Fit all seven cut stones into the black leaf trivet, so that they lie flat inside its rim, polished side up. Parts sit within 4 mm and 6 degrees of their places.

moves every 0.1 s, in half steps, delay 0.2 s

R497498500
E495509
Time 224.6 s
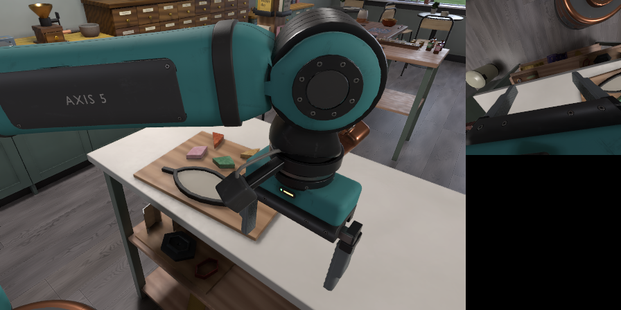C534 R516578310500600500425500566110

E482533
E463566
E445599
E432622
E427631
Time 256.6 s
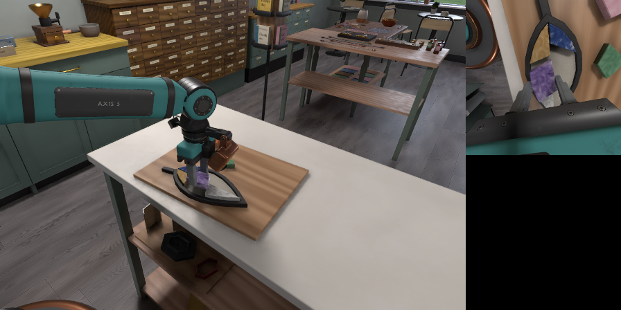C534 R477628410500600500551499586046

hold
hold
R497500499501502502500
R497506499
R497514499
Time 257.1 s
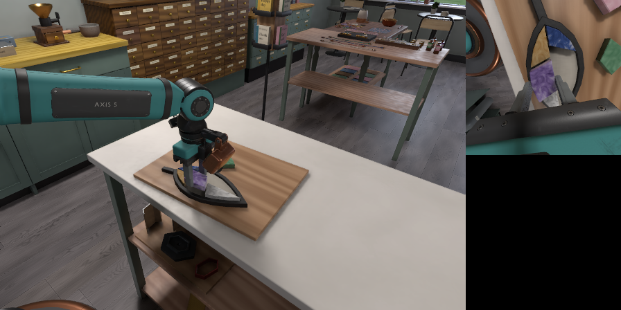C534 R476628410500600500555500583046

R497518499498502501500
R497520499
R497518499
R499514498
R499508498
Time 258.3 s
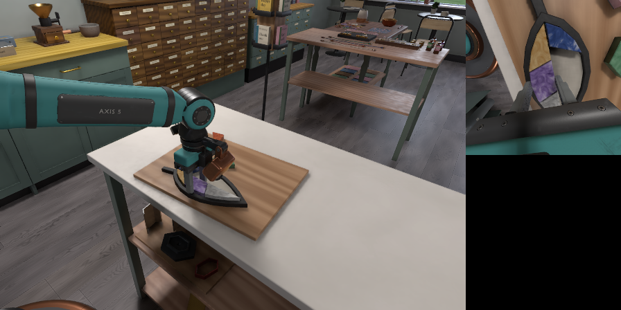C534 R476634409499600500556501583046

R503472508502494499500
R519464528502484499500
R537466555499470498500
R560478590499450498500
R578492617500434500510
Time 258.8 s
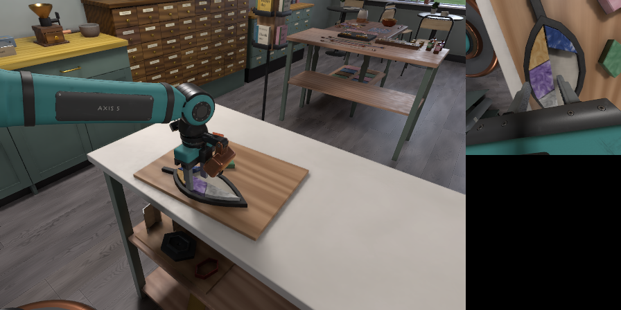C534 R477629412500600501552499585052

R586502630500426500500
R583508625500428500500
R564508598500444500500
R543504569502462500500
R524500537502478498500
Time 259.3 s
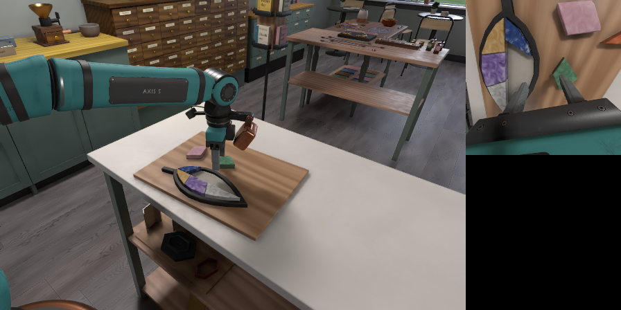C534 R494629436500600500508500600062

hold
hold
R500500502
hold
hold
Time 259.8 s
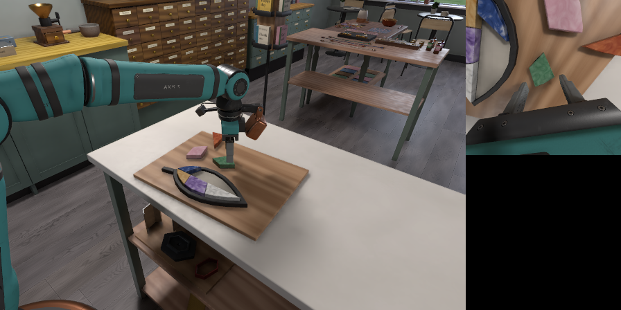C534 R498629442501600500494500600062

hold
hold
R498508498500500502500
R498520498
R498528498
R498526498
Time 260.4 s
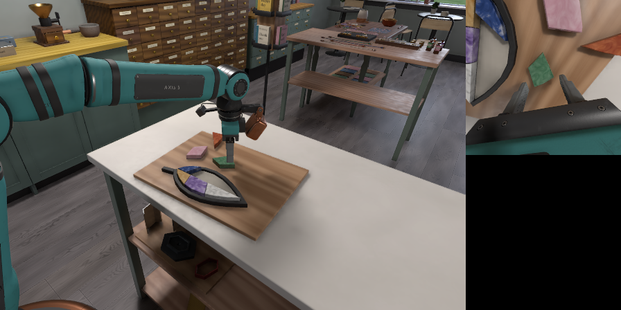C534 R498630443500600500495500600062

R498518498
R498510500
R498506500
hold
hold
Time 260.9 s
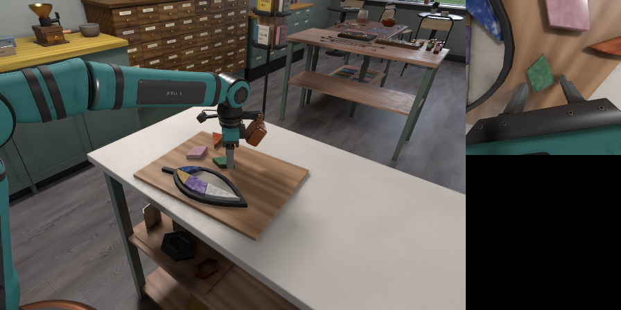C534 R498635443500600500495500600062

R498498498500500500480
hold
hold
hold
R498496500
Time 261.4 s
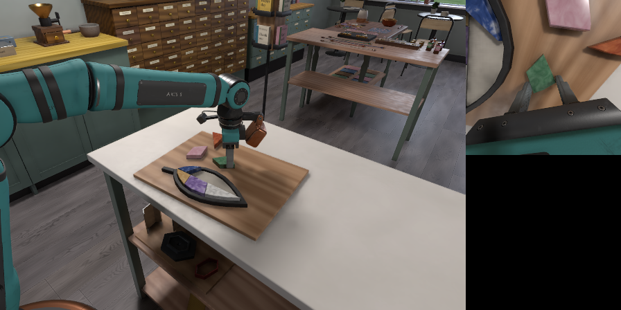C534 R498636443500600500495500600048

R498496500500500500494
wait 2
R498480498
R496462494500498500500
R491444475500490500500
R483436449500478498500
R470452410500460500500
R460476381500448500500
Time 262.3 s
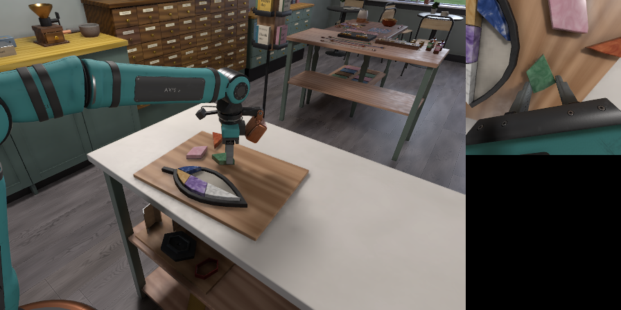C534 R497629439500600500490500599048

R462498388500452500500
R470508414498462500500
R483508450498478499500
R490504475
R495500491500496500500
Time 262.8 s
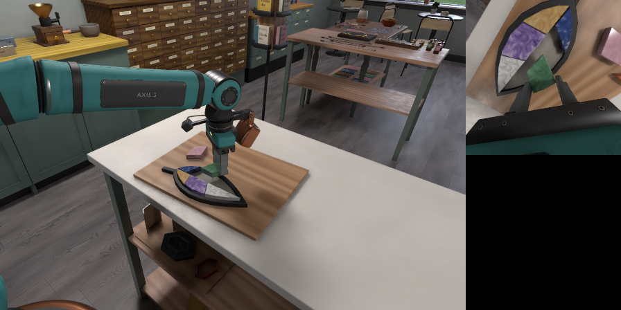C534 R491627420500600500461500592048

hold
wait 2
R496500498
R496506498
R496514498
R498520499
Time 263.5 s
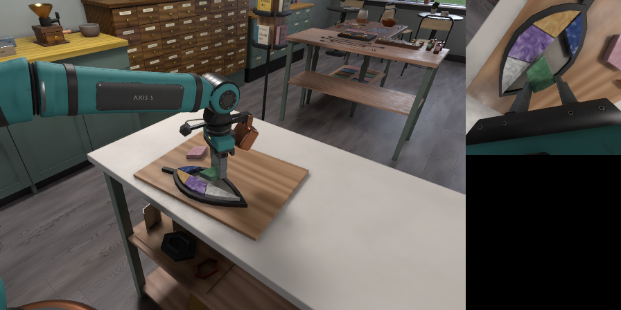C534 R490628419500600500459500591048

R498522499
R498518499
R498514499
R498508499
hold
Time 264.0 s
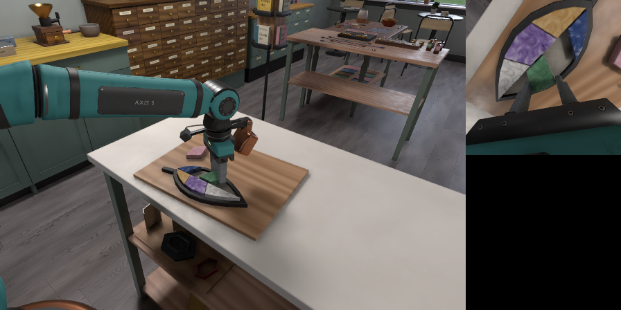C534 R490633419500600500459500591048

hold
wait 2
R498500499500500500510
R498496499500500500506
R497486503
R493470510
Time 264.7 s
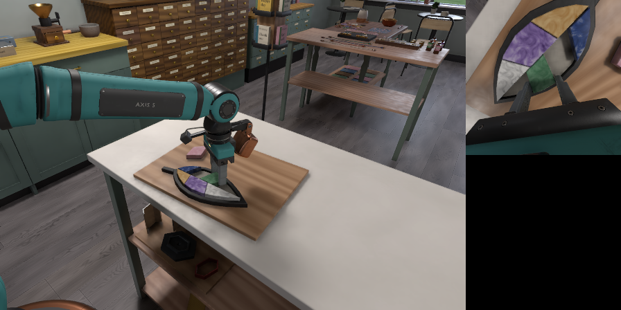C534 R490634419500600500459500591057

R483464532500506500500
R470466561500512500500
R454478600500520500500
R439490631500526500513
R433500643500528500500
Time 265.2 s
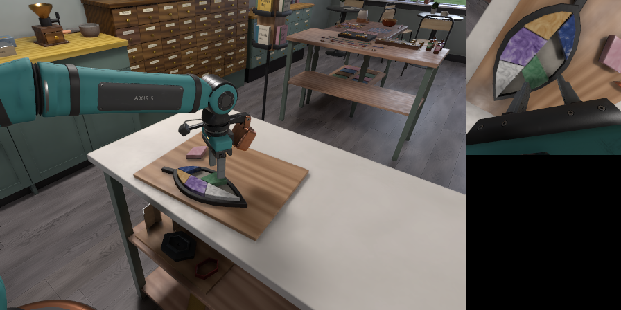C534 R488629425500600500463500593054

R434508640500528500500
R447508610500522500500
R462506577502516500500
R479502541502510500500
R488500520
